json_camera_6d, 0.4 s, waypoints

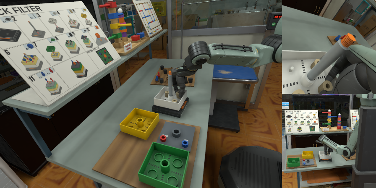R 194 -9 793, 12 86 50, -25 -46 85, 10, tips 20 34 148, 21 73 150, 8 54 76, -14 51 67. Base. Camera 494, -12 -86 -50
{"arm": {"position": [0.194, -0.009, 0.793], "rotation": [-0.961, 0.224, -0.161, -0.251, -0.465, 0.849], "gripper": 0.010, "thumb": [0.020, 0.034, 0.148], "index": [0.021, 0.073, 0.150], "middle": [0.008, 0.054, 0.076], "ring": [-0.014, 0.051, 0.067]}, "base": [0.000, 0.000, 0.000]}

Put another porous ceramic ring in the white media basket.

{"arm": {"position": [0.195, -0.007, 0.794], "rotation": [-0.961, 0.223, -0.162, -0.251, -0.465, 0.849], "gripper": 0.000, "thumb": [0.020, 0.036, 0.148], "index": [0.021, 0.071, 0.149], "middle": [0.008, 0.054, 0.076], "ring": [-0.014, 0.051, 0.067]}, "base": [0.000, 0.000, 0.000]}
